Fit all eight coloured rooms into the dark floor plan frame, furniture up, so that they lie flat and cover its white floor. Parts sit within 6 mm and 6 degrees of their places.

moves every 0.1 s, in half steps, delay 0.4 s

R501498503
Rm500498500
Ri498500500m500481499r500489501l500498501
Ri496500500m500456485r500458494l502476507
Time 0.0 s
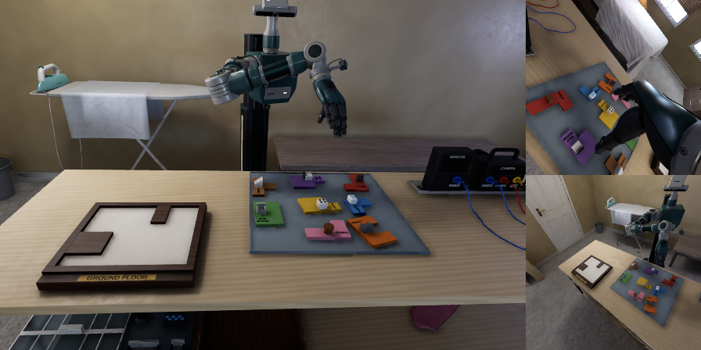C527 R556571489500600500544500410096t515488623i521606624m504606625r487607622l472604602e467552520

Ri495500500m502445462r502437467l506446496
Rm502460456r503450448l507439468
Ri498500500l505462455
Rl501489465
Rm500499494l500500486
Rm500500495r500501495l501500495
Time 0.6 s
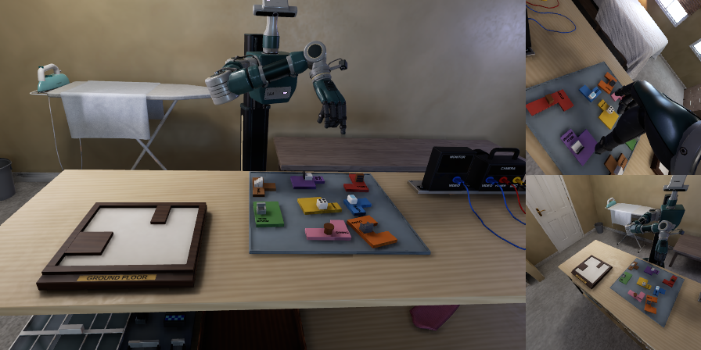C527 R556571489501600500544500410076t515488623i517605624m505552599r488550602l476562605e467552520

R500500504l501501497
R502502507503500499500l500501497
R505504510505500498500l500501499
R508506514508498495500e496504500
R511510521512498492500
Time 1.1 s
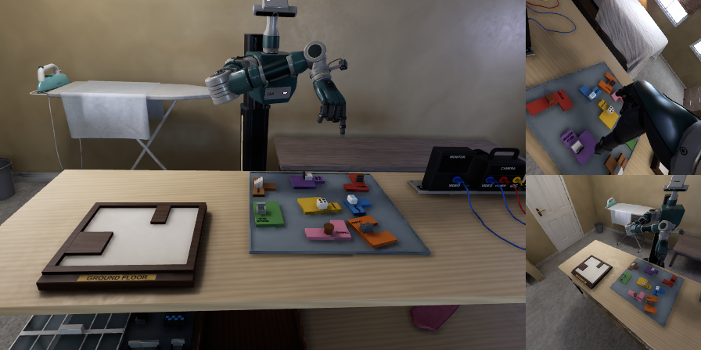C527 R556571489501600500544500410072t515488623i515605624m506544575r490540568l479538562e467552520

R514514526518498487500
R515516533523500485500e491506501
R518516539527500485500e487500501
R519512546530500482500e489496500
R523512552536500479500e487508501
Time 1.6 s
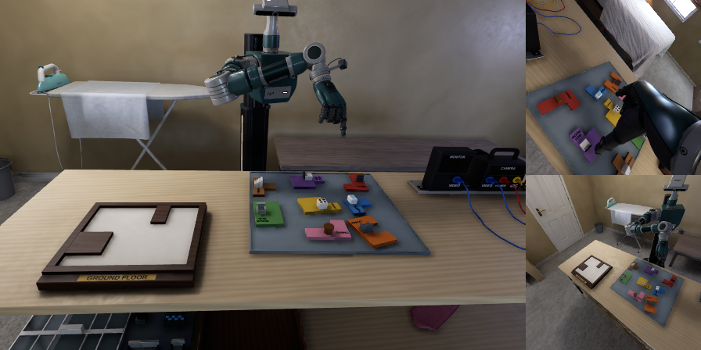C527 R558573492505600507544504411072t515488623i515606624m506544574r490541566l479539560e466552520

R523508553541502477500e487506501
R523502558545504476500e484506503
R523500564550506476500e484512503
R524490567557508474500e484512503
R521484563561512474500e477512504
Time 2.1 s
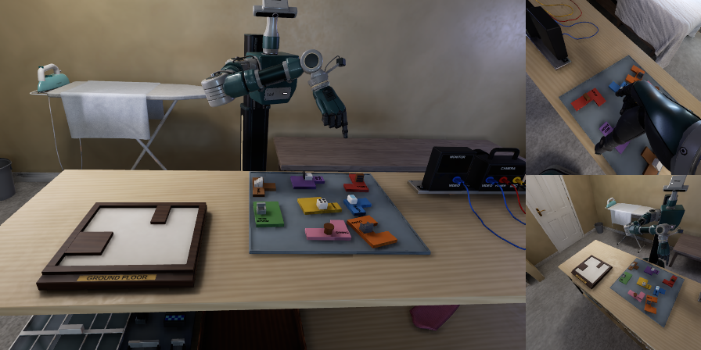C527 R563576503520592532546520414072t515488623i515606624m506544574r490541566l479539560e463554520

R521470559566514473500e477508504
R519462556569516475500e474510505
R518454548576520475500e479514505
R514446537581522477500e476514506
R511438523585524479500e474514507
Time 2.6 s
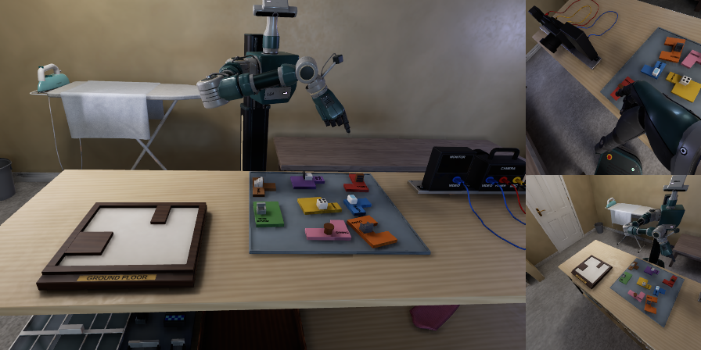C527 R569573519541562567548548426072t515488623i515606624m506544574r490541566l479539560e459556521

R509434510588526482500e474512507
R507432494594528484500e476516508
R503434475597530485500e473516509
R497440456600532489500e470514510
R491452439602532491500e470510510
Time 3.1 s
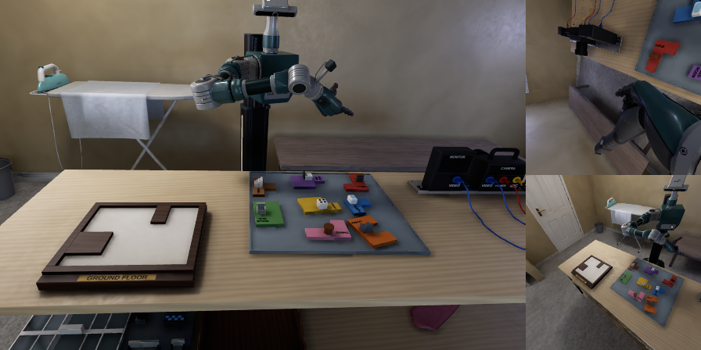C527 R574558529562499578550578461072t515488623i515606624m506544574r490541566l479539560e453558522

R487464427605530493500e475510510
R483480415607530493500e472512511
R479498407608530496500e474516512
R472516404610530498500e472512513
R468536404610530498500e472510513
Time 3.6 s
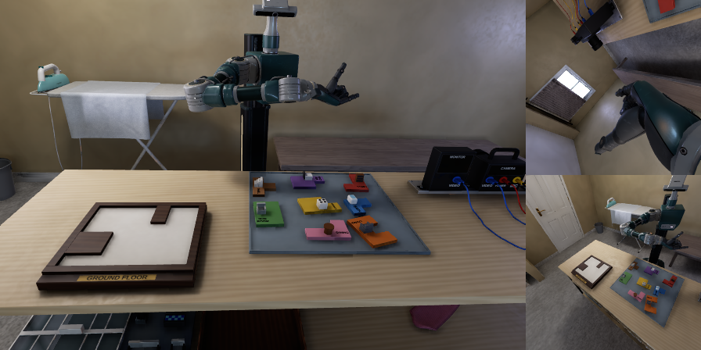C527 R573541516575442531556581518072t515488623i515606624m506544574r490541566l479539560e446560524

R464556409609530500500e472508513
R461572417609528500500e474510514
R458584431609528500500e474506514
R455596444608526502500
R455602460606526503500
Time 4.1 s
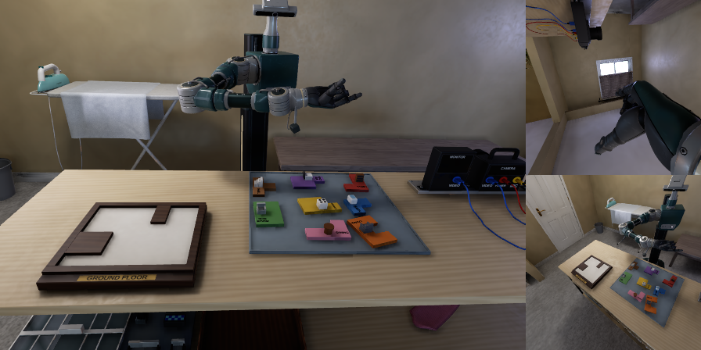C527 R567545489571448453569538562072t515488623i515606624m506544574r490541566l479539560e440562527

R457600473601526504500
R466600489596526506500e489502507
R475588499589526512500e500498500
R485572511581522518500e511494493
R493554523571516522500e518482487
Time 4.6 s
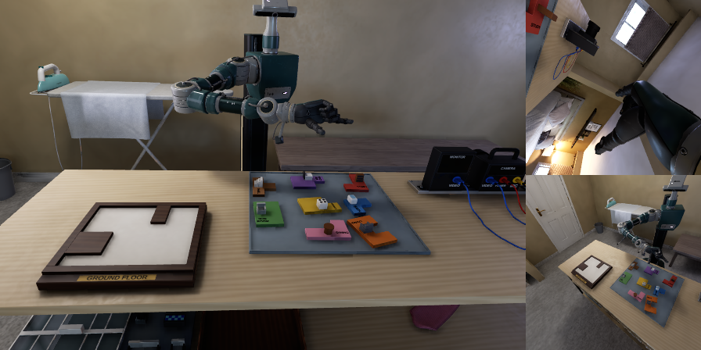C527 R555571472555514418583482553072t515488623i515606624m506544574r490541566l479539560e433563530

R499538532561510525500e523480485
R500524539552506526500
R501516543548504525500
R499508547544502525500
R499504549540500524500
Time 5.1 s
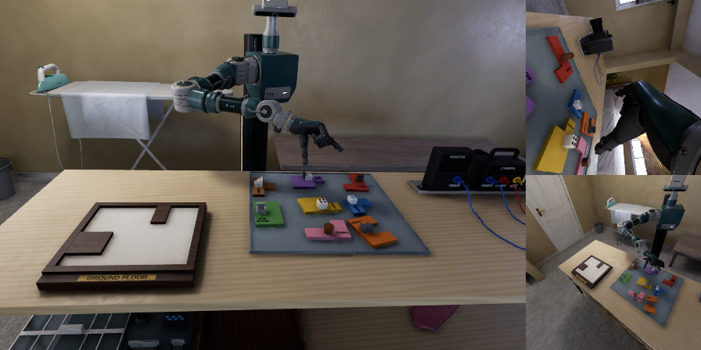C527 R549592474535572441593468516072t515488623i515606624m506544574r490541566l479539560e434562530

R496500550535498522500
R493496547532496518500e518484492
R492494544528496517500e515484493
R493492540524496515500e513484494
R495492537520498514500e513488494
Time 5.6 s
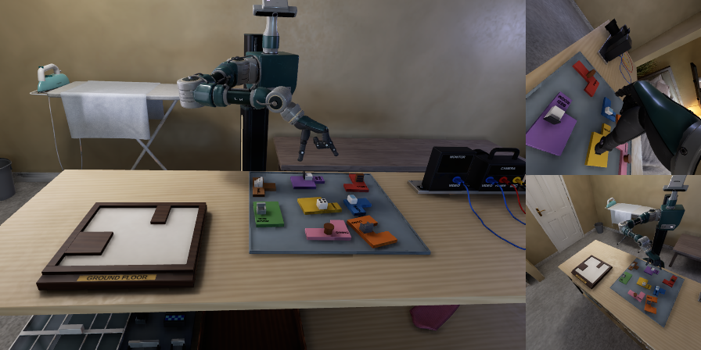C527 R548597486516595473599485505072t515488623i515606624m506544574r490541566l479539560e440558526

R496490528515498510500e508490496
R496492522512498509500
R498496516509498505500
R500496511505498504500
R500498506
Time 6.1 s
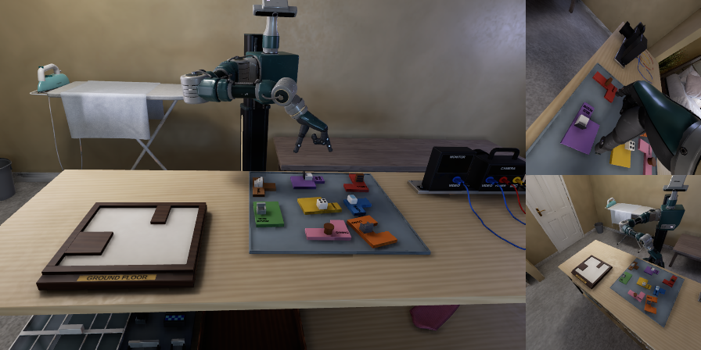C527 R545595497504600495600497505072t515488623i515606624m506544574r490541566l479539560e443554525

hold
hold
hold
hold
hold
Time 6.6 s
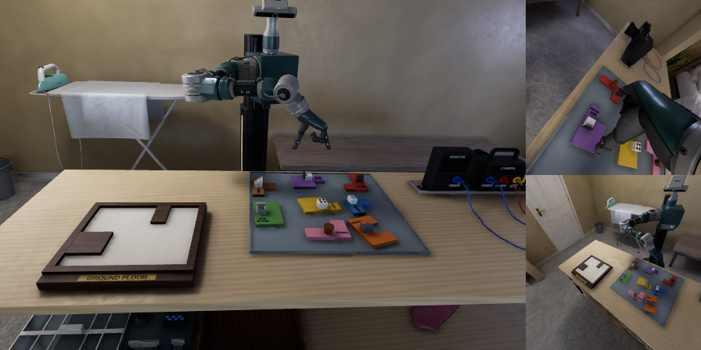C527 R544594499500600500600500507072t515488623i515606624m506544574r490541566l479539560e445553524

R502500505
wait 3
R500510504t500503501i500498501
R500524504t500508502i500492502
R499546504t500511501i500488501
R499560502t500512500i500489500
R499568504t500510500i500493499
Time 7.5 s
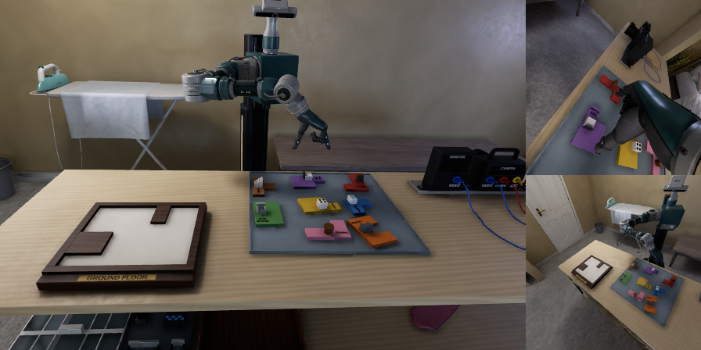C527 R545594500500600500600500507072t515488623i515605624m506544574r490541566l479539560e445553524

R499562502t500511500i500492500
R499544502500500500500t500513500i500488500
R499528502t500511500i500489500e499508502
Rt500504500i500494500
R500504504t500504500i500496500r500500499l500500499
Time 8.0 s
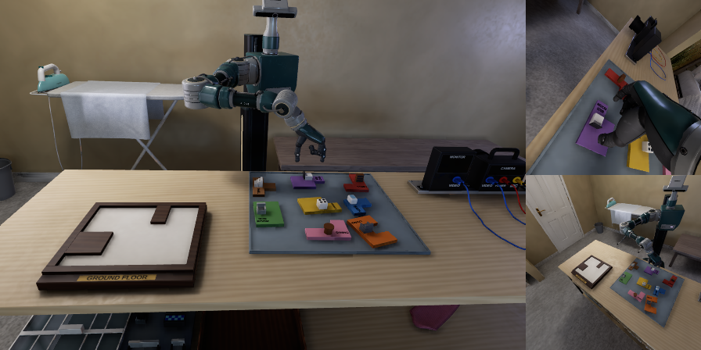C527 R544608500500600500600500507048t515504625i515590625m506544574r490541566l479539560e444558525

Rt500499500r500499500
Rt500503500i500497500
Rt500503499i500496499
Rt500510498i500489498m500500498r500501498l500500499
Rt500501500i500499500m501500500r500501500l500500501
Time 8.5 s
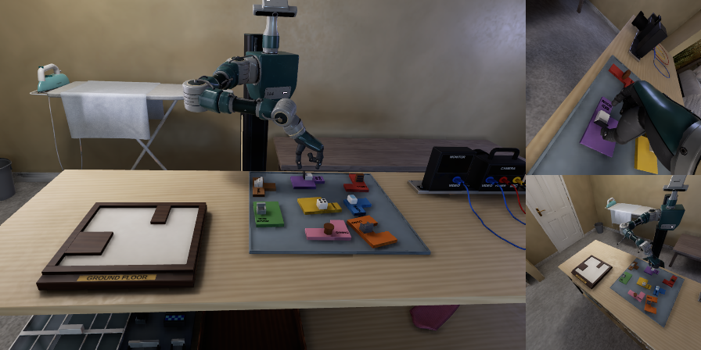C527 R544613500500600500600500507030t515516625i516577626m506544574r490540566l479539560e444560525

R502496501t500499501i500503501m500500501l500500501
hold
Ri499502500
hold
hold
R500510504
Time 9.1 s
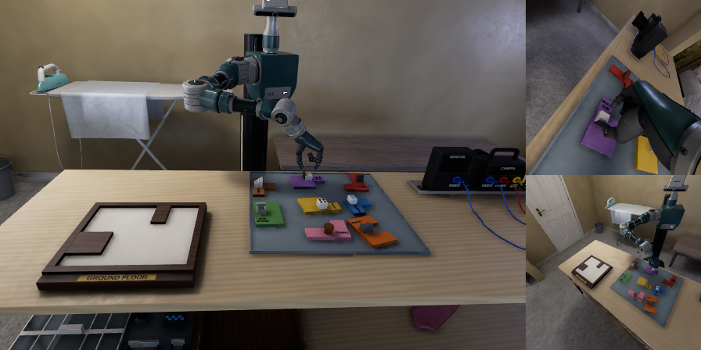C527 R544613500500600500600500507023t515519624i516573625m506543574r490540566l479539560e444560525

R500520504
R500530504
R501532503t500504500i500497500
R501530503t500506500i500495500
R499520502t500506500i500495500
R499510502t500506500i500495500
